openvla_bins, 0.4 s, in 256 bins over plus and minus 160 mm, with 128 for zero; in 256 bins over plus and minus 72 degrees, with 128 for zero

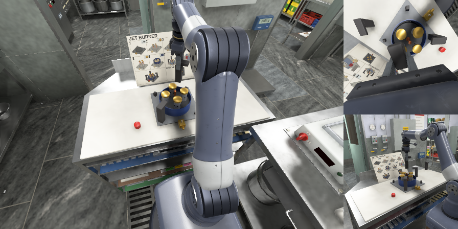R 36 -235 676, -1 61 79, -32 75 -58, 30. Base. Head -14 52. Camera 647, 0 -61 -79

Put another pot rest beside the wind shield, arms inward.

60 126 153 128 136 139 0 128 128 128 128 128
